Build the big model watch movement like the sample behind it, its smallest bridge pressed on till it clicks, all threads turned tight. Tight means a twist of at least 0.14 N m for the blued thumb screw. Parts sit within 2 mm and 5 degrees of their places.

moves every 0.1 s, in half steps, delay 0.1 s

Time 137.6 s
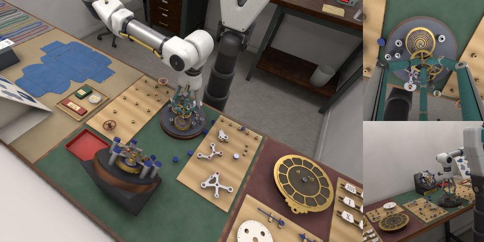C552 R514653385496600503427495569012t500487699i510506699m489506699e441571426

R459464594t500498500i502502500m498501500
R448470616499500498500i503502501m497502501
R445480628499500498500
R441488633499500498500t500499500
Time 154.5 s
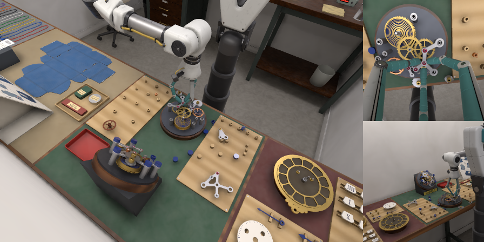C552 R514651394496600497465501594018t500485698i514507698m487508699e438574434

R542472384503438500500t500492501i507504501m493504501
R548484365504430499500t500492501i507504501m493504501
R550490358503426500500
R552496357503426500500
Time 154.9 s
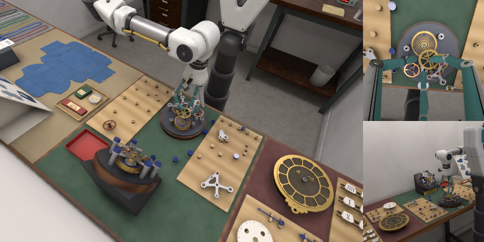C552 R520646378497600498440500580038t500474699i522513699m478513700e444571421

R552500357502426499500
R552506357502426499500
R549512357502424499500
R549520357502424499500
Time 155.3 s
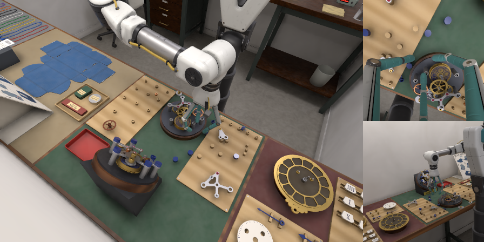C552 R527647356498600499414498551045t500471700i525514700m475515700e456567406

R549528359500424497500
R547534364500426497500
R544536373499430498500
R540534384499436498500
